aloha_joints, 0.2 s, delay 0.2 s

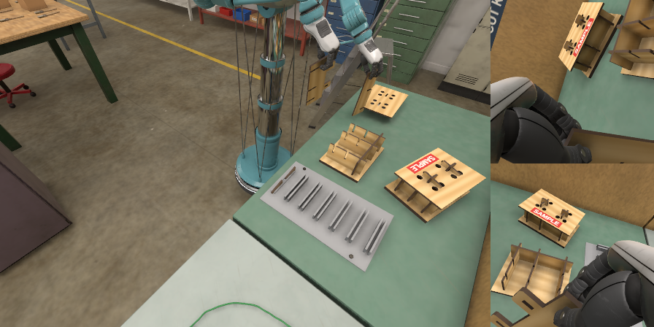R joints 4 43 -25 114 30 -69 60, 381 -243 1228, -12 36 -93, 93 -28 -23, 0, tips 15 39 124, 21 54 125, 3 55 125. L joints 23 2 -58 60 -23 -51 41, 459 47 1093, 18 32 -93, -92 38 -4, 0, tips 16 -38 124, 21 -54 125, 4 -53 125. Torso joints 752. Base. Camera 707 -962 1587, -46 48 -74, 74 67 -2
[0.410, 0.027, -1.004, 1.048, -0.393, -0.888, 0.718, 0.00, 0.016, -0.038, 0.124, 0.021, -0.054, 0.125, 0.004, -0.053, 0.125, 0.062, 0.747, -0.430, 1.988, 0.527, -1.196, 1.048, 0.00, 0.015, 0.039, 0.124, 0.021, 0.054, 0.125, 0.003, 0.055, 0.125, 0.752, 0.000, 0.000, 0.000]

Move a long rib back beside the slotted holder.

[0.411, -0.004, -1.009, 1.023, -0.413, -0.894, 0.731, 0.00, 0.017, -0.057, 0.117, 0.020, -0.042, 0.120, 0.005, -0.046, 0.122, 0.061, 0.748, -0.430, 1.989, 0.527, -1.196, 1.048, 0.00, 0.016, 0.060, 0.115, 0.020, 0.040, 0.119, 0.005, 0.048, 0.122, 0.752, 0.000, 0.000, 0.000]
